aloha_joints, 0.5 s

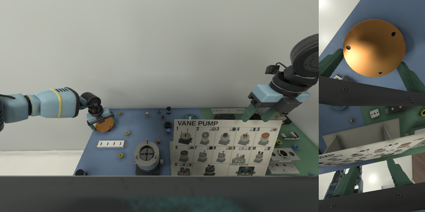R joints 109 71 -86 125 102 -100 55, 333 -324 319, 0 0 -100, 1 -100 0, 59. L joints 94 42 -121 78 -85 57 -115, 498 334 34, 0 0 -100, 51 -86 0, 109. Torso joints 516. Base. Head 0 46. Camera 94 0 622, 70 0 -72, 0 -100 0
[1.649, 0.740, -2.111, 1.359, -1.477, 0.995, -2.007, 0.99, 1.906, 1.238, -1.495, 2.190, 1.782, -1.747, 0.968, 0.54, 0.516, 0.000, 0.000, 0.000, 0.000, 0.800]

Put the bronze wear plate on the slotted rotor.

[1.662, 0.747, -2.108, 1.372, -1.478, 1.006, -2.002, 0.91, 1.905, 1.238, -1.495, 2.190, 1.782, -1.746, 0.968, 0.54, 0.516, 0.000, 0.000, 0.000, 0.000, 0.800]
